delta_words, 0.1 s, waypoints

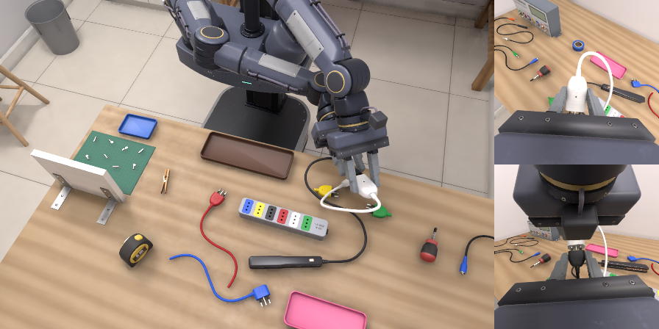R 199 742 432, 22 11 -97, -97 -7 -23, 33. L 214 714 376, 19 70 -69, -96 0 -27, 37. Camera 891, -4 86 52, 100 5 0

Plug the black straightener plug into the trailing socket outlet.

R right 4 up 11 near 18 tipaway 0 close 9 L left 1 down 2 away 2 tipaway 1 close 9
